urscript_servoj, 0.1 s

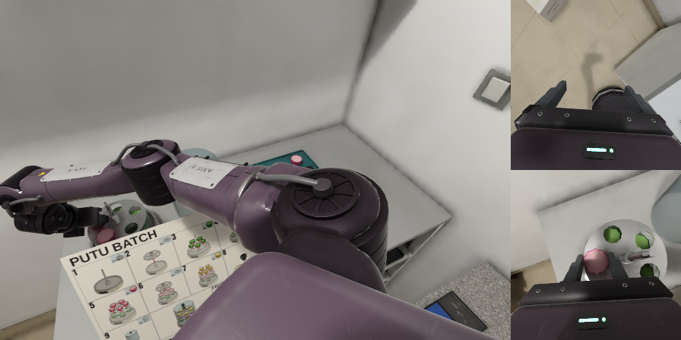R joints 73 15 -85 38 -69 -42 -15, 683 -268 129, 28 -45 -85, -85 -53 0, 45. L joints 21 1 15 77 -54 -93 39, 557 264 84, 10 0 -99, 0 -100 0, 110. Torso joints 855. Base. Head -66 45. Camera 91 -75 749, 28 -65 -70, -92 -40 0
servoj([1.2690, 0.2614, -1.4895, 0.6652, -1.2022, -0.7308, -0.2547]) # right
rq_move(150) # right
servoj([0.3727, 0.0238, 0.2667, 1.3439, -0.9424, -1.6277, 0.6781]) # left
rq_move(0) # left
set_torso([0.855])
set_base([0.000, 0.000, 0.0000])
set_head([-1.1567, 0.7794])

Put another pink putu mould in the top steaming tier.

servoj([1.2687, 0.2628, -1.4898, 0.6652, -1.1997, -0.7294, -0.2562]) # right
rq_move(125) # right
set_base([0.000, 0.000, 0.0001])
